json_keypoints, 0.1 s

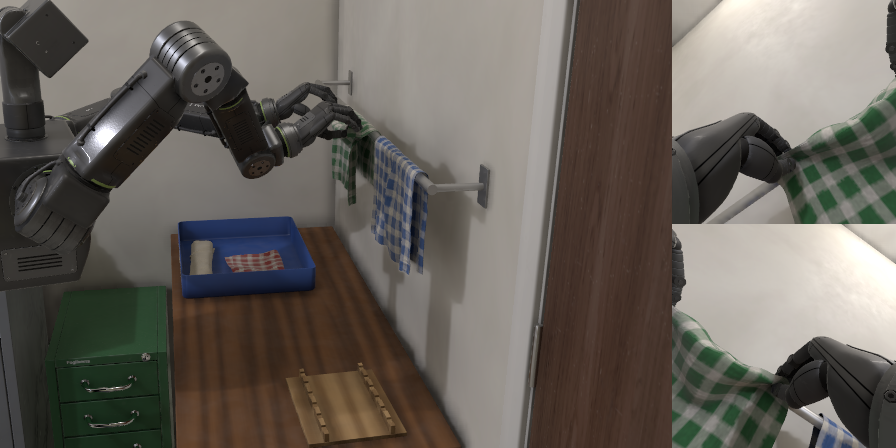R 623 -78 448, 94 -1 -34, 34 -7 94, 0, tips 13 33 103, 18 44 106, 3 45 105, -10 48 102, -23 44 92. L 661 100 448, 89 -31 -34, -34 7 -94, 0, tips 13 -34 103, 18 -47 105, 3 -47 104, -11 -42 102, -23 -46 92. Base. Camera -13 -1437 781, 39 86 -33, 92 -40 2
{"right": {"points": [510.4, -76.3, 489.0, 620.0, -77.3, 439.1, 626.7, -78.6, 457.9], "thumb": [13.4, 32.7, 103.3], "index": [18.3, 44.2, 105.5], "middle": [3.1, 45.1, 105.1], "ring": [-10.3, 47.7, 101.8], "little": [-23.4, 44.4, 91.7]}, "left": {"points": [554.0, 136.3, 488.9, 657.2, 100.2, 438.3, 664.0, 98.8, 457.3], "thumb": [13.0, -34.1, 103.2], "index": [17.6, -46.7, 105.4], "middle": [3.3, -47.2, 104.5], "ring": [-10.5, -41.7, 101.9], "little": [-22.6, -45.7, 91.9]}, "base": [0.0, 0.0, 0.000]}

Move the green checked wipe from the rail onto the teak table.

{"right": {"points": [509.5, -75.6, 493.1, 618.0, -76.6, 440.9, 625.3, -77.9, 460.1], "thumb": [14.1, 40.3, 100.7], "index": [17.3, 36.8, 102.5], "middle": [3.3, 42.3, 103.9], "ring": [-10.8, 47.9, 101.5], "little": [-23.4, 44.6, 91.6]}, "left": {"points": [553.2, 135.7, 492.0, 655.4, 100.0, 439.3, 662.5, 98.5, 458.0], "thumb": [14.2, -41.6, 100.4], "index": [17.2, -40.5, 103.2], "middle": [3.3, -45.4, 104.1], "ring": [-10.5, -41.3, 101.8], "little": [-23.4, -45.2, 91.5]}}
